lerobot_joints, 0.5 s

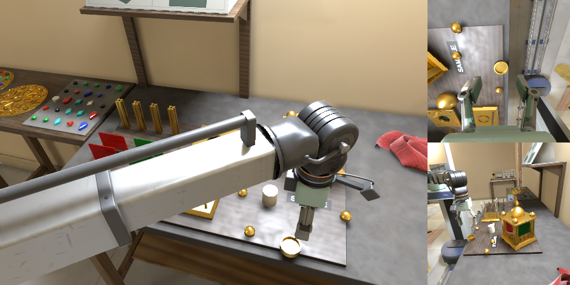R joints -40 90 152 189 0 -90 40, 666 513 126, 0 0 -100, 0 -100 0, 68. Torso joints 662. Camera 628 131 659, -26 70 -67, 95 30 -6
{"j1.pos": -39.8, "j2.pos": 90.1, "j3.pos": 152.3, "j4.pos": 189.1, "j5.pos": 0.0, "j6.pos": -90.1, "j7.pos": 39.8, "grip.pos": 71, "t1.pos": 662.0}

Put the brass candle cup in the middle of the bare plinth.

{"j1.pos": -40.0, "j2.pos": 85.6, "j3.pos": 146.3, "j4.pos": 182.4, "j5.pos": 0.0, "j6.pos": -85.6, "j7.pos": 40.0, "grip.pos": 71, "t1.pos": 662.1}
